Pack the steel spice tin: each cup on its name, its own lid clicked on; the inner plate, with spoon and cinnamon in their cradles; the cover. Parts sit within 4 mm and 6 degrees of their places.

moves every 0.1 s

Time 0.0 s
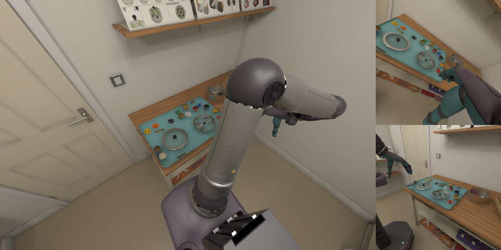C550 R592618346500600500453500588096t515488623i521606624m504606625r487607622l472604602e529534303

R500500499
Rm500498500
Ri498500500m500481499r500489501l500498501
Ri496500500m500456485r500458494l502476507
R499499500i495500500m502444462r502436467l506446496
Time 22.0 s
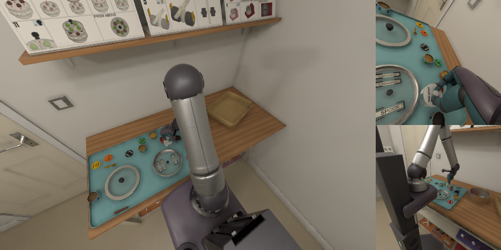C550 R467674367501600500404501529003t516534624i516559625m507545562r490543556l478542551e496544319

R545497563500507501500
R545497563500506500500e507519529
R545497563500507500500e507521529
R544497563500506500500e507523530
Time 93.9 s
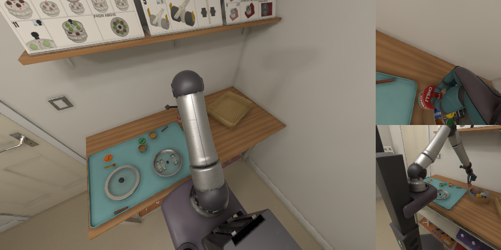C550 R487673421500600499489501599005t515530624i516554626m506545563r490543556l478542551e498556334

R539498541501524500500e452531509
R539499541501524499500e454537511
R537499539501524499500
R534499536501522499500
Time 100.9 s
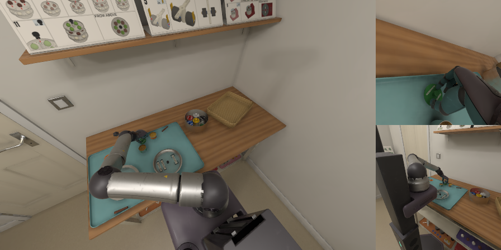C550 R410704384500600500520500598014t515526625i515566625m506543574r490540566l479540559e431611281

Rt500507500i500496500
hold
Ri500496500
Rt500506499i500495500
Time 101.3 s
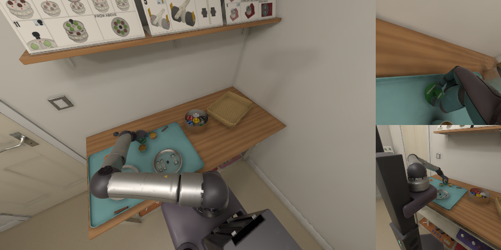C550 R409704384500600500520500598008t515531625i515564625m506543574r490540566l479540559e431612281

Rt500506500i500500499
Ri500501500
Rt500500499i500498500
Rt500504498i501493499m500500499r500500499
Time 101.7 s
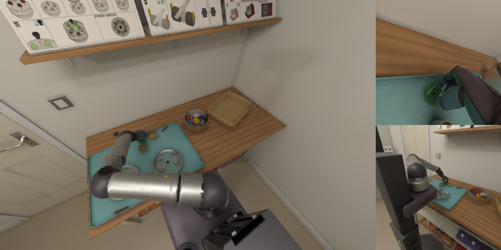C550 R409704384500600500520500598003t515536625i515563626m506544574r490540566l479540559e431612281

Rt501508497i502488497m500500497r500500497l500500498
Rt501511496i502488496l501500497
Rm500500497r500500497
Rt501511496i501490497m500500497r500500497l501501498
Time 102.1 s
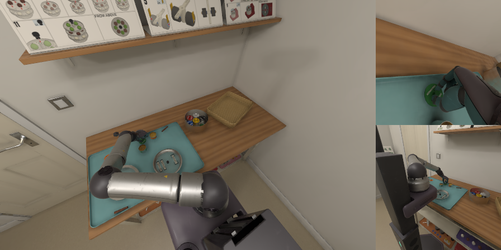C550 R410704384500600500521500598001t515536624i516560625m506544571r490540563l479540557e431612281

Rt501508498i501494499m500500497l500500498
Rt500504499i500497499m500500497r500500497l500500498
Rm500500497r500501498l500500498
Rt501505499
Rr500502499
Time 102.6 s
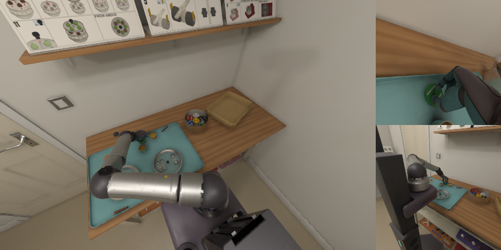C550 R410704384500600500521500598002t515535624i516561625m507544567r490541559l479540554e431612281

R502497500
R502487500
R502474499
R503459493e502474485
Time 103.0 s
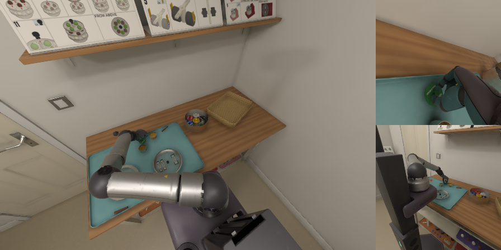C550 R410702384500600500521500598002t515536624i515561625m507544567r490542559l479540554e431610280

R506451484
R511457469
R515468456
R517481450
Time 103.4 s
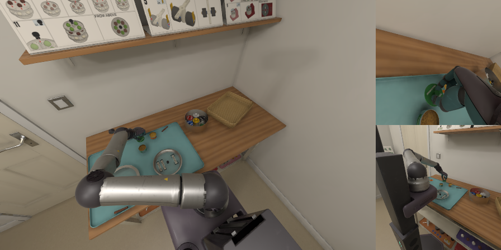C550 R412689376500600500520500598002t515536624i515561625m507544567r490542559l479540554e432599271

R517489453t501506498i501494499
R513494467t501507498i501493498m500500499
R508497482t500504499i500495499l500501500
Ri501495499
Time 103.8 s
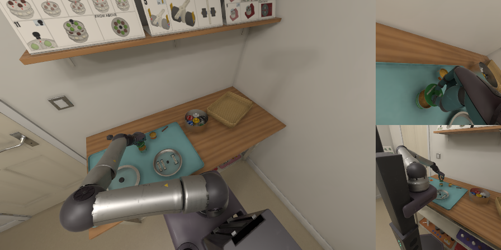C550 R416686365500600500520500598002t515536624i515561625m507544566r490542559l479540553e434594261

Rm500500501
hold
hold
R500510499
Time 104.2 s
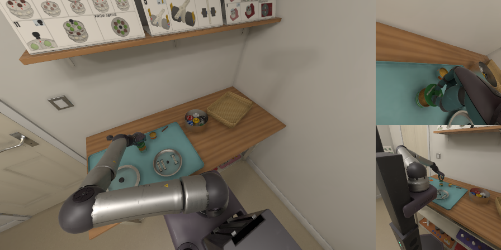C550 R416686364500600500521500598002t515535624i516561626m507544567r490542559l478541553e434594260

R500520499
R500527499e495521501
R500526500
R500521500
